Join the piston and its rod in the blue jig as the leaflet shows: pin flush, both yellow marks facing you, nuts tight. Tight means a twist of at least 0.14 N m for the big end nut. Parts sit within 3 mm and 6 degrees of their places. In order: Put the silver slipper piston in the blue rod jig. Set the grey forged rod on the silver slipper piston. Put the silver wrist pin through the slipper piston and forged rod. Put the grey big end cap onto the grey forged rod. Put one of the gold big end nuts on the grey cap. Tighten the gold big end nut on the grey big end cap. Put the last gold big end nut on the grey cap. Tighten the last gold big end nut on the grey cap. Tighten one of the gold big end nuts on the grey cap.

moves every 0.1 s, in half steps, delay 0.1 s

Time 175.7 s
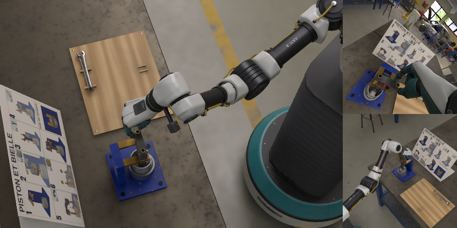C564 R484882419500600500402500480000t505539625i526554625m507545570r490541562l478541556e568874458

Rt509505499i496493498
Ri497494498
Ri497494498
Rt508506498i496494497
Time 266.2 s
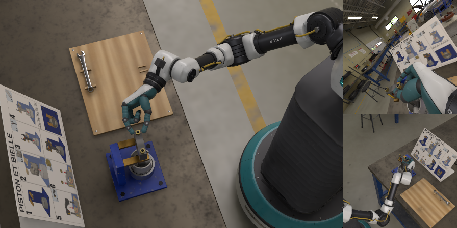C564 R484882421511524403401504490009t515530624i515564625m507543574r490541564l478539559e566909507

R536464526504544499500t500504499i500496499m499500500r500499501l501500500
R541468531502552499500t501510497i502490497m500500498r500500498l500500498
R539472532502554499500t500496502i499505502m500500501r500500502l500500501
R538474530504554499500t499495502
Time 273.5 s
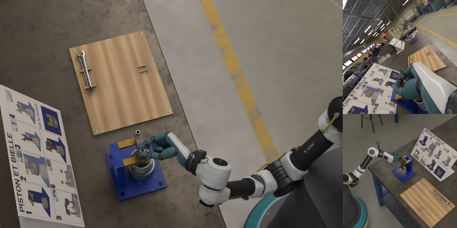C564 R490884405404524489490504599000t515536625i516557626m506544571r490540563l479539556e597924398

Rm500500497l500500498
Ri506468482m500500497r500500497l500500498
hold
R504496499501502502500m500500497r500501497l500501498
R504496499501506502500
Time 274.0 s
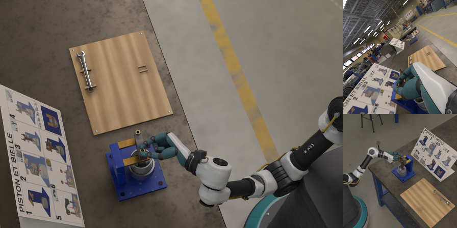C564 R490884405403523490491504599000t515536625i516557625m506544566r490541558l479540553e597924398

R503496497500508500500m500500497l500501498
R503496497500510500500r500501498
R503496497500510500500
R503496497500510500500t505534483m500501499r499501499l500501499
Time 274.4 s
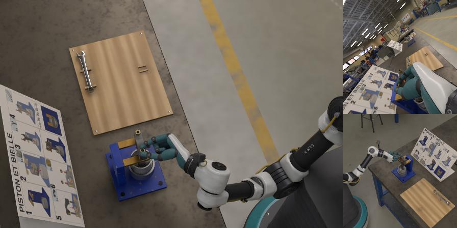C564 R490884405403524497498504600000t514536624i516557626m507544564r490542556l478541551e596923396

R503496497500510500500
R504496499500512500500
R503496497500512500500
R503496497500512500500
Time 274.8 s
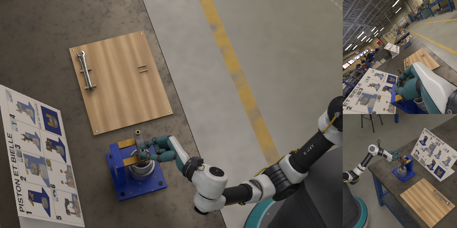C564 R490884404403524505506505600000t514536624i516557626m507545563r490542556l478542551e595922394

R504496499500510500500
R504496499501510502500
R504496499501512502500
R503496497500512500500
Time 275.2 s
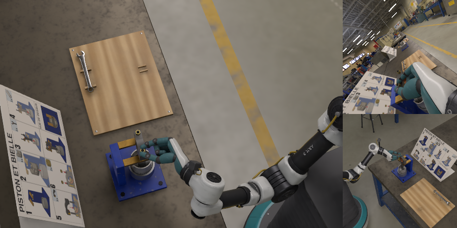C564 R490884404403523511513505599000t514536624i516557626m507545563r490542556l478542551e593920392

R503496497500510500500
R504496499500510500500
R504496499500512500500
R503496497500512500500
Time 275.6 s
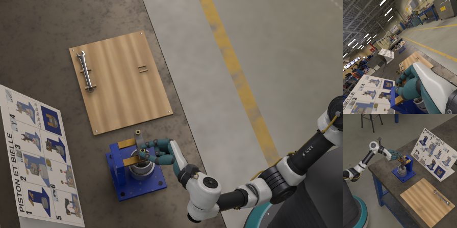C564 R490884404405524520521505598000t514536624i516557626m507545563r490542556l478542551e591918391

R503496497502512499500
R504496499502512499500
R504496499500512500500
R504496499500510500500
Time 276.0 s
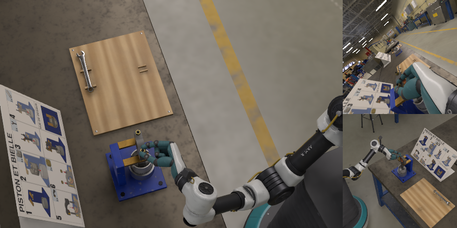C564 R490884404407524527528504596000t514536624i516557626m507545563r490542556l478542551e589916389

R502496499500508500500
R502496499500506500500
R502498499500504500500
Rt507533484r500501500
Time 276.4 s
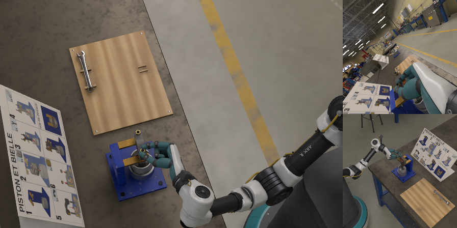C564 R490884404408524530532504595000t514536624i516557626m507545563r490542556l478542551e587915389

hold
hold
R504496499500502500500
R504496499500506500500
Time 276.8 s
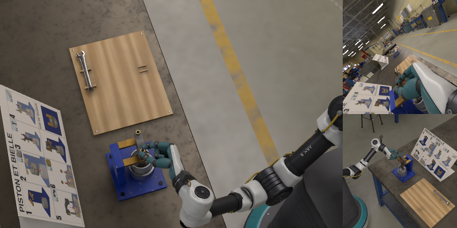C564 R490884404408524531533504594000t515536624i516557626m507545563r490543556l478542551e587915388

R502496499501508502500
R501496497501508502500
R504498499500510500500
R504498499500510500500
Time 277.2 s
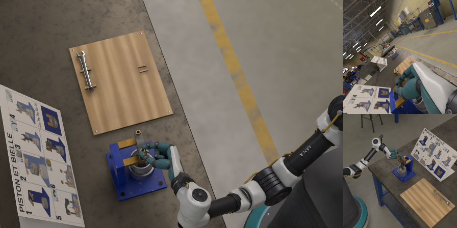C564 R490884404410523536538504592000t515536624i516557626m507545563r490543556l478542551e586913388

R501496497500510500500
R501496497500510500500
R501498497500510500500
R502498499500510500500
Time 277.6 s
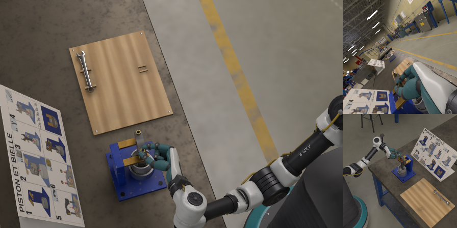C564 R490884404413523543545504589000t515536624i516558626m507545563r490543556l478542551e584911387

R502496499500510500500
R502496499500510500500
R502498499500510500500
R502496499500510500500
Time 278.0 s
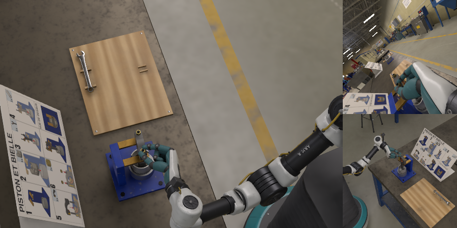C564 R490884404415523548550504586000t515536624i516558626m507545563r490543556l478542551e581908386

R501496497500510500500
R501498497500510500500
R502498499500510500500
hold
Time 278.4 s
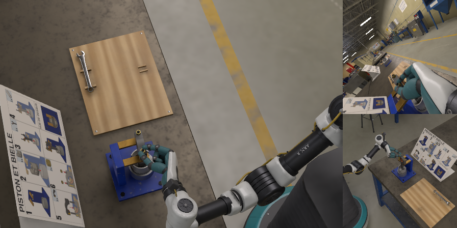C564 R489884404419523554556504583000t515537624i516558626m507545563r490543556l478542551e579905386

R502498499500504500500
hold
hold
R503496501500498500500
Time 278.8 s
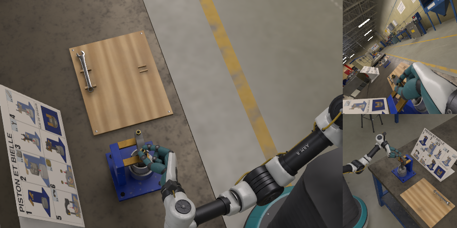C564 R489884404419523554557504582000t515537624i516558626m507545563r490543556l478542551e578905385

R504496500500494500500
R505498502500488500500
R505498502500484500500
R505498502500484500500
